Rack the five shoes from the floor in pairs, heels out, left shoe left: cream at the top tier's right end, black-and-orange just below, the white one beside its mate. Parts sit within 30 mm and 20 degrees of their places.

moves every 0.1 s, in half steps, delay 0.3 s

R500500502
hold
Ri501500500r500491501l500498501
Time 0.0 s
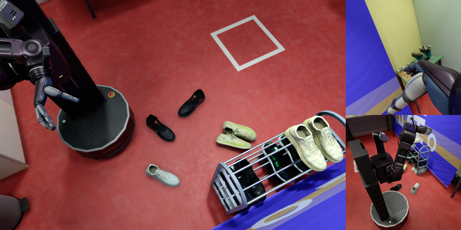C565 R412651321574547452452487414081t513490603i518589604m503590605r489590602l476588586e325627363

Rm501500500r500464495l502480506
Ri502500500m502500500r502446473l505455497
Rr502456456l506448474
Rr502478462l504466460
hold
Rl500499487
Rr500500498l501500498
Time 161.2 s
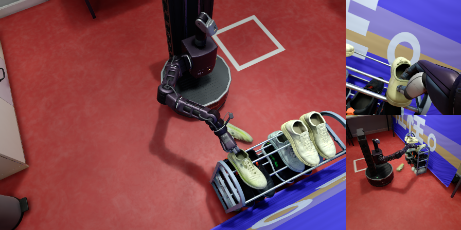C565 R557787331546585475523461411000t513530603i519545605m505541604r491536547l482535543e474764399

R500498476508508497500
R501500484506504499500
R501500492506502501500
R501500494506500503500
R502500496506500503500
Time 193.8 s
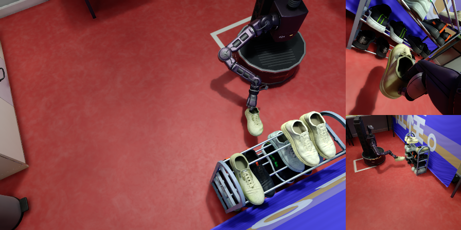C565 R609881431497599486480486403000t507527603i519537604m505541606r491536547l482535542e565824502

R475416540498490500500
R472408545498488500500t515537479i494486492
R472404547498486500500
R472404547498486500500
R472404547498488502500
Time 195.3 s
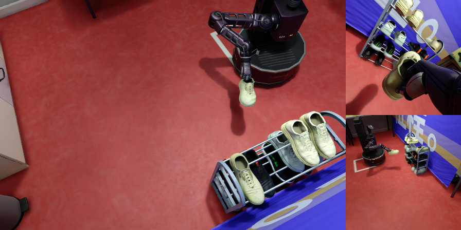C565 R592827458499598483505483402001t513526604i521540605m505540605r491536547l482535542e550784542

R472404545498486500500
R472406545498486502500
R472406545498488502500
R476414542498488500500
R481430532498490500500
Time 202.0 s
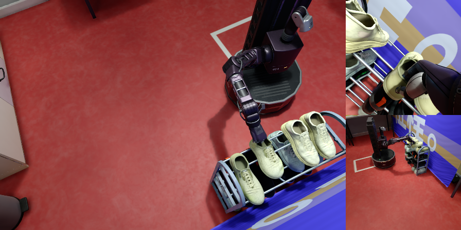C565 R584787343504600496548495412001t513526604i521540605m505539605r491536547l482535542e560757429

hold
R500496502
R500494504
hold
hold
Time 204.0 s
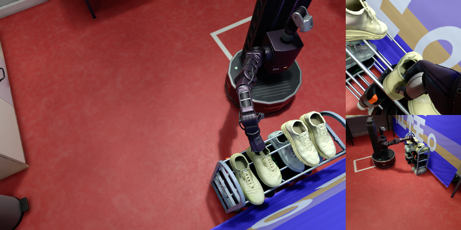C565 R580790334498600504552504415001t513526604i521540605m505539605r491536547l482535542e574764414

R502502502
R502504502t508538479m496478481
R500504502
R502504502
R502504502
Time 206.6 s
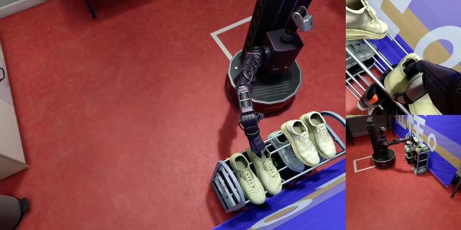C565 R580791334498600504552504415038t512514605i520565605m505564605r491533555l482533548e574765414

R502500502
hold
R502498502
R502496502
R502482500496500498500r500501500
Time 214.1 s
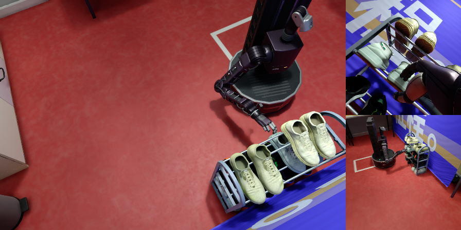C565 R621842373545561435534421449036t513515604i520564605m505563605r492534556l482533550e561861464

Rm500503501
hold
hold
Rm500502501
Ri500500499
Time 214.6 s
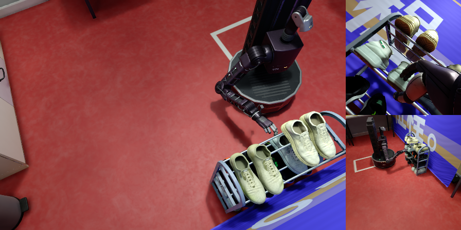C565 R622842371545561435534421449036t513515604i520564606m505563605r492534556l482533550e562861462

hold
hold
R500500502t500499500i500501500m500502500
R495496514t500487500i500513500m500513499
R489490531t500476499i500525499m500524499
R480482550t500477499
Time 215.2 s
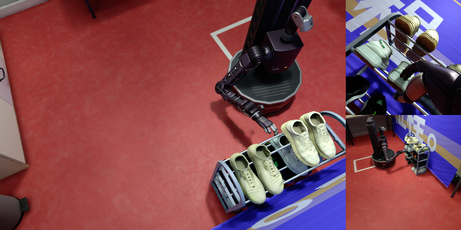C565 R622842371544561435534421449037t513515604i520564605m505565606r492534556l482533550e562861462

R475476562
R474476565
R475478562500498500500
R480484548
R487488533
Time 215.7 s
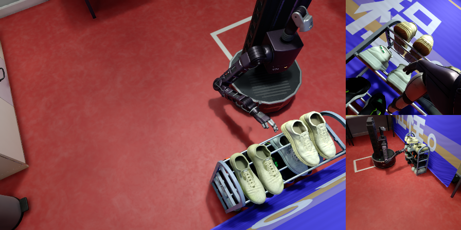C565 R619839379544561435534421449081t512491604i520588604m505588605r492534556l482533550e558859469

R494494519
R497496510
hold
hold
hold
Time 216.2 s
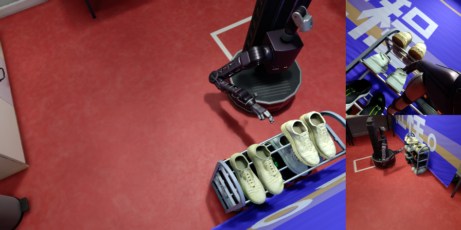C565 R614835389545561435535421450081t512490603i520589604m505589605r492534556l482533550e552855479

hold
hold
hold
hold
hold
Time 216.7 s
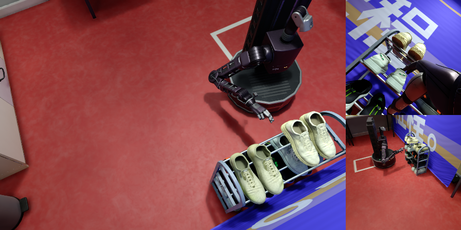C565 R614835390545561435535421450081t512490603i520589604m505589605r492534556l482533550e552855479

hold
hold
hold
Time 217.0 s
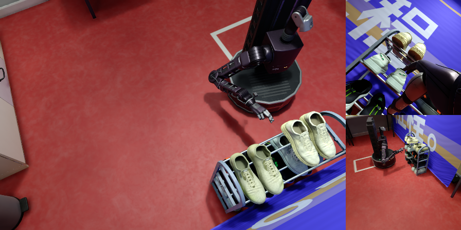C565 R614835390545561435535421450081t512490603i520589604m505589605r492534556l482533550e552855479

hold
hold
hold
hold
hold
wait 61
done
